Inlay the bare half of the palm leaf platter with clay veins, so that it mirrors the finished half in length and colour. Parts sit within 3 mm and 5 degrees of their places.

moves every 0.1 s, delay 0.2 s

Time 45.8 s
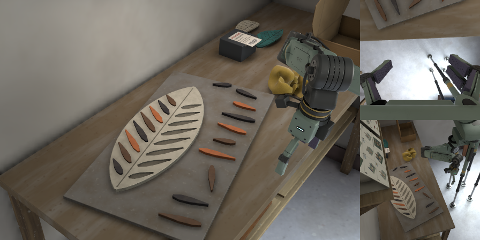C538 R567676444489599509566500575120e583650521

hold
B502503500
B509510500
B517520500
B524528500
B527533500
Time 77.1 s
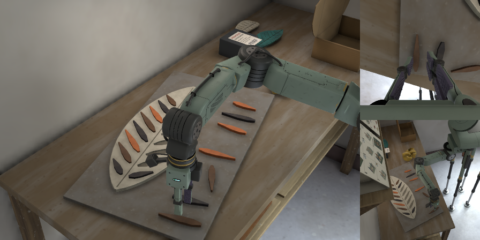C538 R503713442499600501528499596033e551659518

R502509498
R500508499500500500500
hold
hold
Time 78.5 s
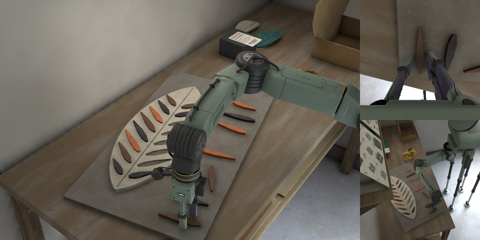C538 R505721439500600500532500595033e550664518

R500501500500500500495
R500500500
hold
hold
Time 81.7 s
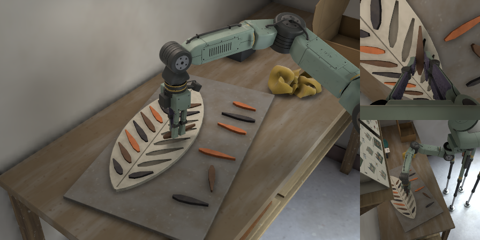C538 R499713519500600500549500413019e581652554

R499506512501510500500
R499507505500505500500
R500507502
R500506500
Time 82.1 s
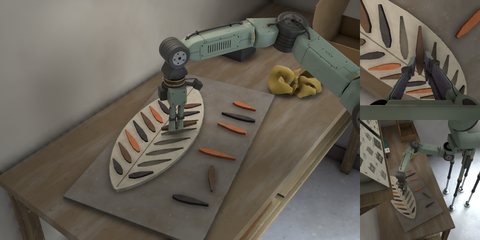C538 R498715527500600500527500404019e583652556

R500505500
R500504500
R500502500
hold
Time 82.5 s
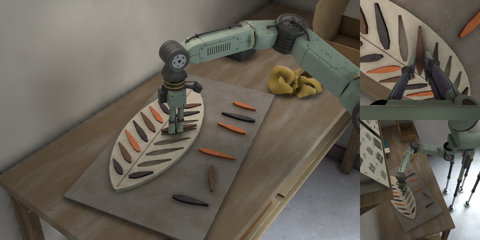C538 R498717527500600500526500404019e583654557

hold
R500501500
R500502500500500501500
R500503500
R500504500
R500505500
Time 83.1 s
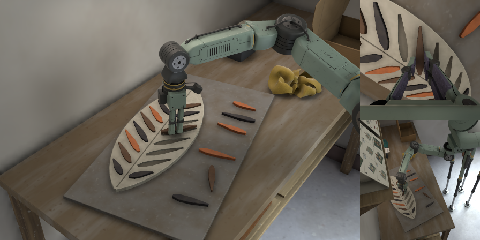C538 R498718527500600500526500404019e583654557

R500505500
hold
hold
hold
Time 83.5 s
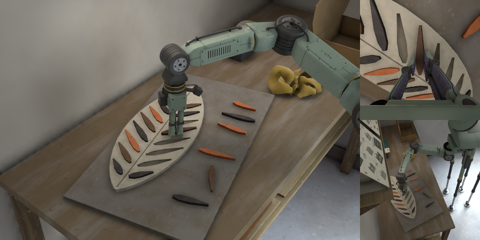C538 R498720527500600500526500404019e583656557

R500501500500500500510
R500500500500500500508
hold
R500500499
hold
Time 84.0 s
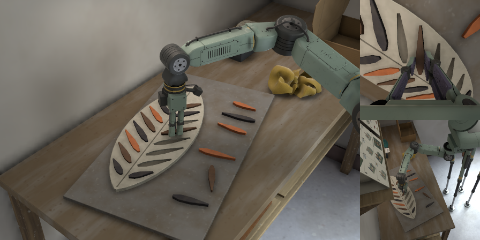C538 R498720527500600500526500404024e583656557

hold
hold
R500494500
R500488500500500500506
R501488500500499500500e501491498
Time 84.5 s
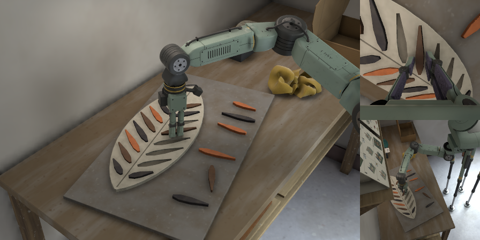C538 R498720527500600500526500404027e583656557

R502491500500497500500
R506493501500492500500
R511494501500485500500
R518495502500476500500
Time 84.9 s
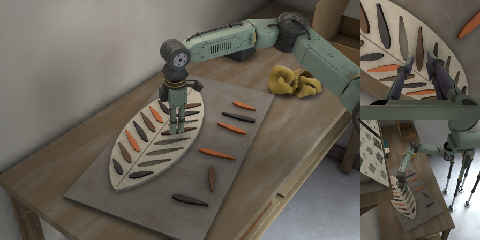C538 R498715527500600500528500404033e584653557

R524496502500468500500e519499511
R530496503500460500500e525500514
R534496503500454499500e528503515
R537498504500449499500e531507516
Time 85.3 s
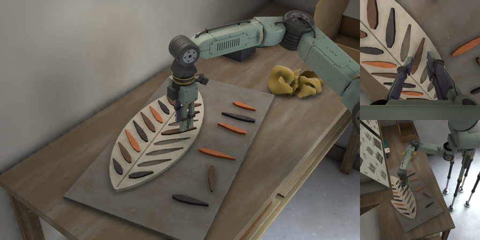C538 R506713528499600500559501419033e590653561

R538499503500448499500e532508515
R538499503500447499500e532510514
R537500503500448499500e531511512
R536501503500450499500e529512510
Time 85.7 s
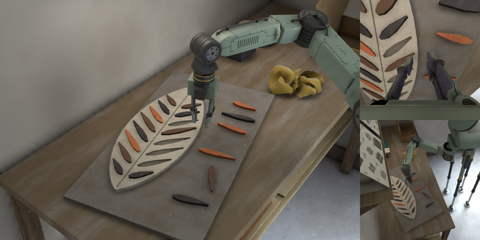C538 R521712529499600500598501479033e603655567

R536502503500450499500e532513510
R533502503500456499500e529513508
R527503502500464499500e522512505
R520504502500472499500e516510503
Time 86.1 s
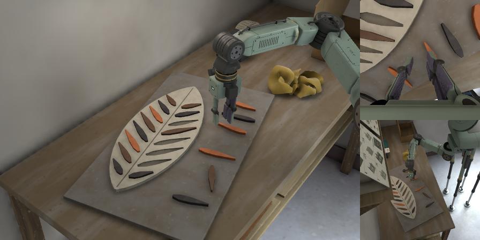C538 R537712531499600501585500553033e617660572

R513505501500481499500e510508502
R507506501500489499500e506507502
R503508500500495499500e504505502
R501508500e501504501
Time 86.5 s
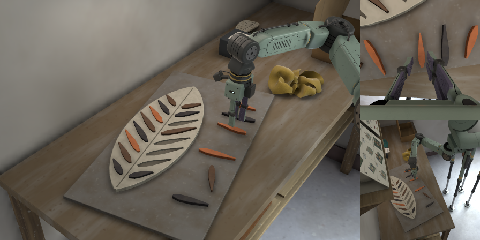C538 R546714531499600501555500583033e625664574

R500507500500500500500e502503501
R500504500
hold
hold
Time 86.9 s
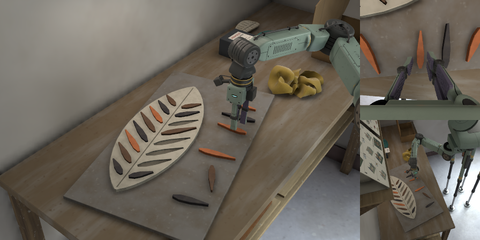C538 R547717531500600500551500586033e626666574

R500505500
R499509501
R499510501
R500508500
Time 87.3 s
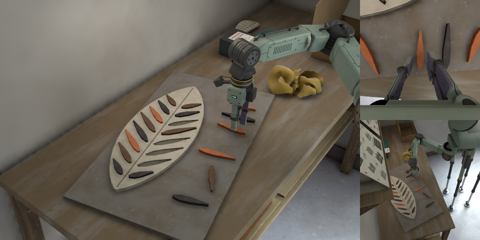C538 R547718531500600500551500586033e626667574

R500505500
R500503501
hold
hold
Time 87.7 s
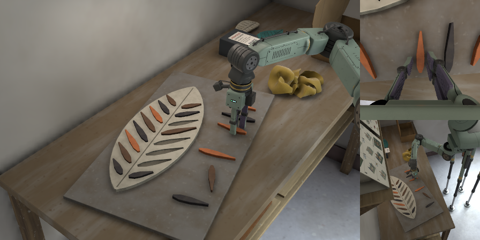C538 R547722532500600500551500586033e626669575

R500500499500500500494
hold
R500500500
hold
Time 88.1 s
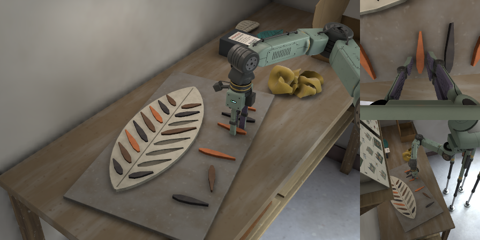C538 R547722532500600500551500586031e626669575

R500499500500500500487
R500500500
R500500500
hold
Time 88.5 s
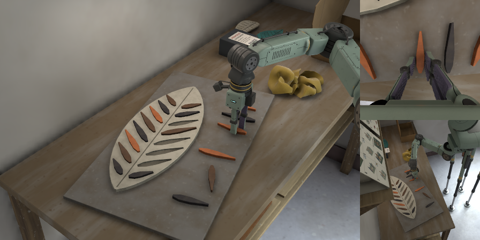C538 R547722532500600500551500586020e626669575

hold
hold
R500494500
R500487500
R499486500500501500500
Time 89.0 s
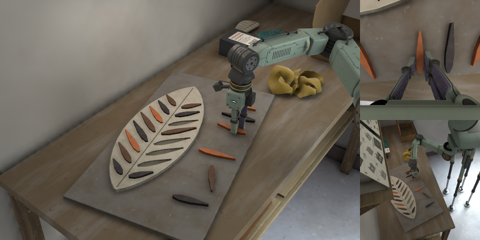C538 R547722532500600500551500586019e626669575

R498489500500503500500
R494493501500508500500e496492499
R490493502500515500500e492490498
R484494503499524500500e487490497
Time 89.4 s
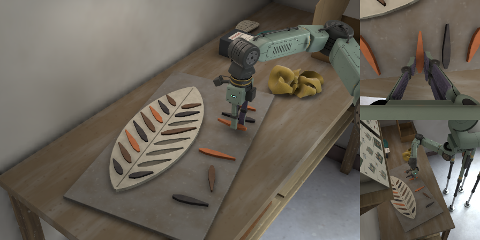C538 R547717532500600501553500585019e626667574

R478494503500532500500e482489496
R473495504500540500500e479488495
R469495504500546500500e475487493
R467496505500550500500e474487492
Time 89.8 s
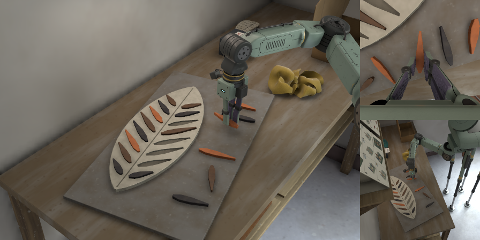C538 R540714533500600500578500562019e620662573

R465497505501552501500e474488491
R465497505501552501500e474489490
R466498505501551501500e474491489
R466499505500551500500e474492488
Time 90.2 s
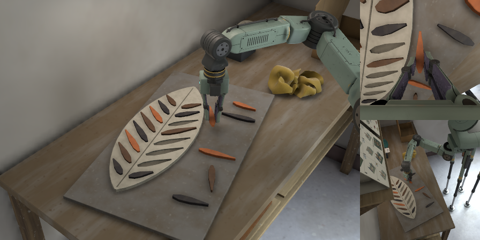C538 R526712535501600500600499494019e609657570

R467500505500550500500e475494488
R472502505501543501500e477496489
R476503504501537501500e481497490
R482504503500527501500e486500493
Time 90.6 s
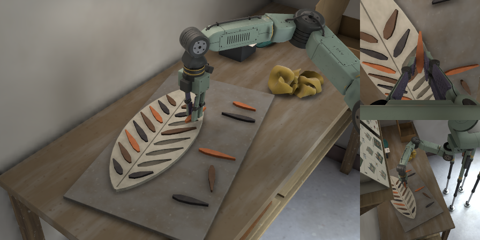C538 R511712537501600499568499427019e597654564

R487505502500519500500e490501495
R493506501501511500500
R497507500501505500500
R499507500
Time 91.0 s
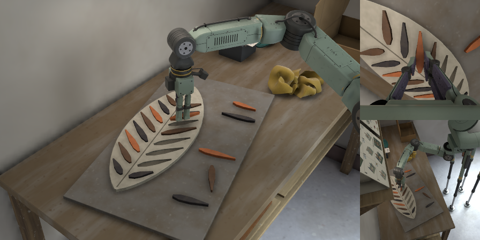C538 R503714538501600499531499405019e590653561

R500506500
R500505500
R500504500
R500503500
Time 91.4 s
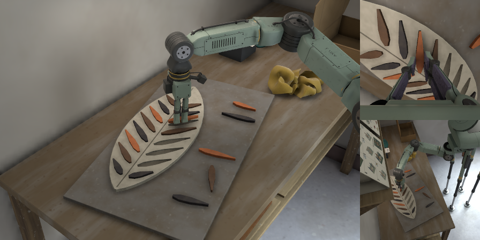C538 R502716538501600500527500404019e589654561

hold
hold
hold
hold
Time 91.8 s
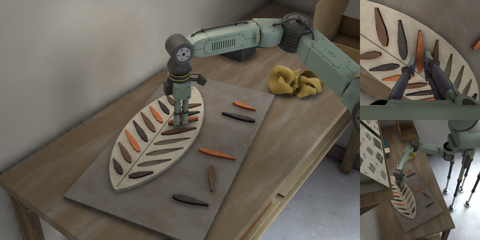C538 R502718538501600500527500404019e589655561

R500501500499500501500
R500503500
R500505501500500500500
R500505500
R500505500
hold
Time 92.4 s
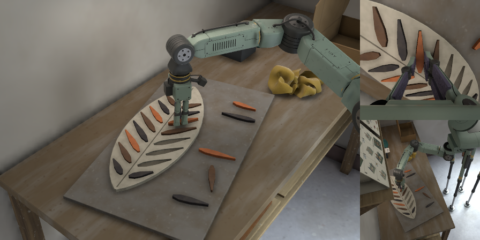C538 R502719538500600500527500404019e589656561

hold
hold
R500501500500500500510
R500500500500500500508
hold
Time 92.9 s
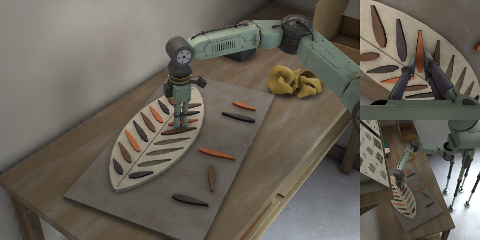C538 R502720538500600500527500404019e589657561

hold
hold
hold
R500494500
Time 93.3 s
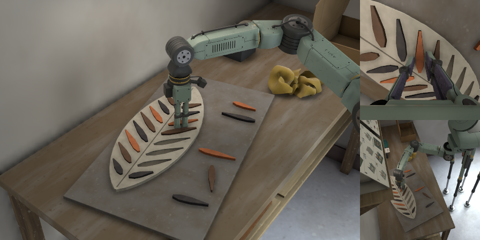C538 R502720538500600500527500404027e589657561

R500488500500500500506
R501487500500499500500
R502491500500497500500e503493499
R505494501500493500500e506494501
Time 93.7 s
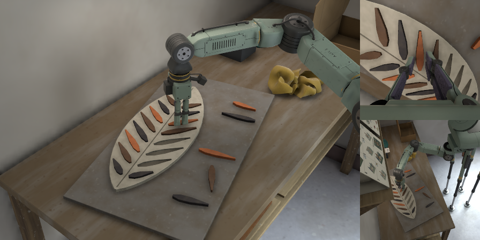C538 R502717538500600500527500404028e589656561

R510495502500487500500e509497504
R516495503500478500500e515500508
R522496504500471500500e520501510
R528496504500464500500e525502512
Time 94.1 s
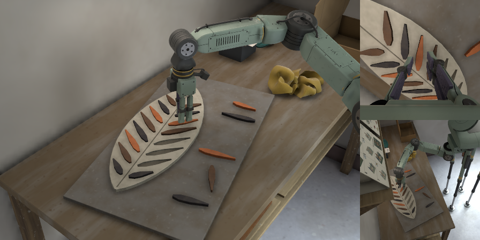C538 R505714539500600500541500409033e592654562

R532497504500458500500e528505513
R533497505500455499500e529505512
R534498506500453499500e531506511
R535499506500453499500e531507510
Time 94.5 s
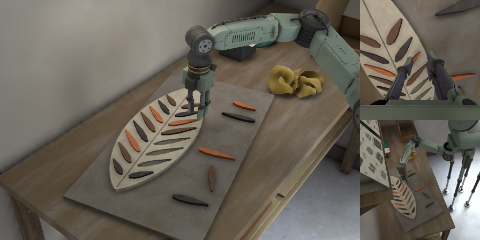C538 R518712541499600500584501445033e603654567

R535499505499453499500e533510510
R535500505499452500500e532510508
R535501506500452500500e534511507
R534501505500454499500e530512505
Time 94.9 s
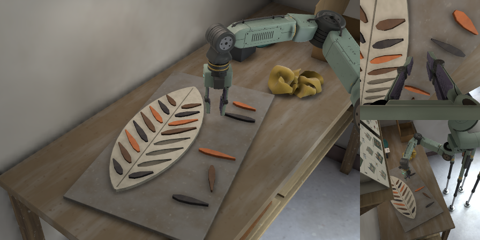C538 R533712543500600500599500513033e616658572

R533502505500456499500e530514504
R529503505500461499500e526511502
R525503504500466500500e524510501
R518504502500475500500
